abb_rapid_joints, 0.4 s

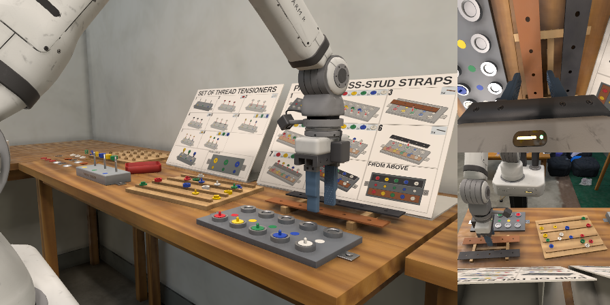R joints 2 33 101 0 46 -97, 604 -21 32, 0 -1 -100, 100 10 0, 48. Torso joints 400. Camera 65 -409 212, 63 77 -13, 77 -64 -2
MoveAbsJ [2.0,33.1,100.7,-0.4,46.1,-97.5], vmax, fine, tool0;
g_MoveTo 47.9;
Set_torso [399.7];

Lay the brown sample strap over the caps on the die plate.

MoveAbsJ [2.0,33.8,100.8,-0.4,45.2,-97.5], vmax, fine, tool0;
